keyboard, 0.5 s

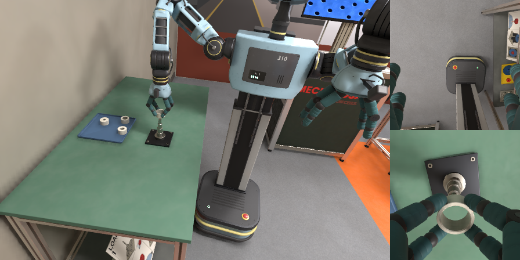R -102 483 797, 0 100 1, 97 0 -24, 17, tips 19 -16 130, 19 17 130, -19 17 130, -19 -16 130. L 351 247 423, 0 100 0, -97 0 24, 112, tips 19 66 131, 19 -66 131, -19 -66 131, -19 66 131. Base. Camera 627, 6 58 82, 100 -10 0

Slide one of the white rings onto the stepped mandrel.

R> a1 f65 x15
